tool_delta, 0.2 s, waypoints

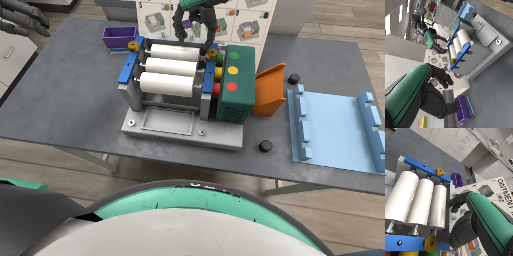R 5 295 377, 1 100 1, -88 0 47, 53, tips 20 16 124, 24 84 125, 7 84 125, -10 40 66, -21 39 60. L -346 238 340, 14 87 47, -99 15 2, 37, tips 15 -21 124, 23 -73 126, 6 -73 125, -10 -40 66, -22 -39 60. Base. Head 9 60. Camera 1298, -1 91 41, 100 1 0

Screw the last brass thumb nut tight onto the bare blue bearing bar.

R512468501499500500507t493492501m500501500r500500500l501499499 L501499500500500500501t500500500i500500500m500499500r500501499l501500499 B500500500
